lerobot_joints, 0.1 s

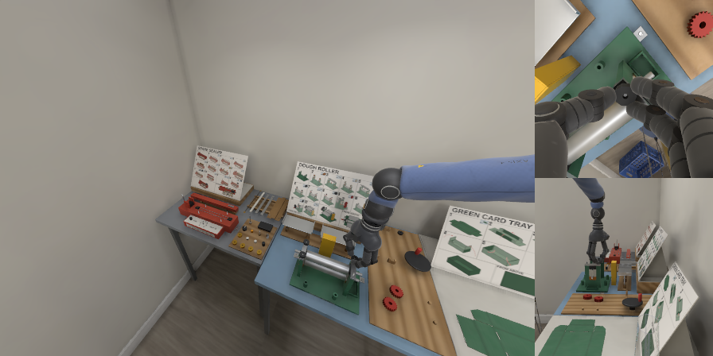R joints 107 29 -122 117 -62 3 -51, 652 -109 176, -1 1 -100, -70 -71 0, 13, tips 0 -20 176, 15 17 177, -15 14 177. Torso joints 794. Base. Camera 138 32 828, 75 35 -56, 42 -91 0
{"j1.pos": 107.2, "j2.pos": 29.2, "j3.pos": -121.8, "j4.pos": 117.2, "j5.pos": -62.4, "j6.pos": 3.3, "j7.pos": -50.7, "grip.pos": 9, "thumb_x.pos": 0.0, "thumb_y.pos": -20.3, "thumb_z.pos": 176.1, "index_x.pos": 15.2, "index_y.pos": 16.7, "index_z.pos": 177.4, "middle_x.pos": -15.2, "middle_y.pos": 13.9, "middle_z.pos": 176.9, "t1.pos": 793.6, "forward.pos": 0.0, "left.pos": 0.0, "turn_left.pos": 0.0}

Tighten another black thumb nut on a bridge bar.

{"j1.pos": 106.3, "j2.pos": 29.7, "j3.pos": -120.4, "j4.pos": 117.3, "j5.pos": -64.1, "j6.pos": 2.6, "j7.pos": -26.5, "grip.pos": 0, "thumb_x.pos": 0.0, "thumb_y.pos": -8.5, "thumb_z.pos": 171.8, "index_x.pos": 15.2, "index_y.pos": 7.2, "index_z.pos": 173.7, "middle_x.pos": -15.2, "middle_y.pos": 7.1, "middle_z.pos": 174.1, "t1.pos": 793.2, "forward.pos": 0.0, "left.pos": 0.0, "turn_left.pos": 0.0}
